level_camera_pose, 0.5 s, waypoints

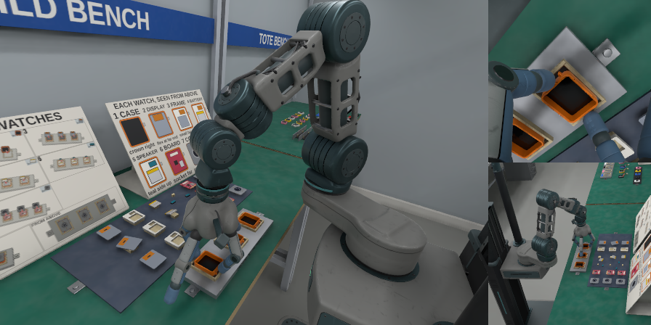R -36 418 399, 0 100 0, -87 0 49, 50, tips 0 -34 158, 114 0 146, 0 35 158, -114 0 146. Base. Camera 1253, 4 42 90, 100 -9 0
R491605350500600500413500549050t500500500i500500500m500500500r500500500 B500500500

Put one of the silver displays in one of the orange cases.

R491603350499600500413499548054t500497500i509500494m500501500r492500493
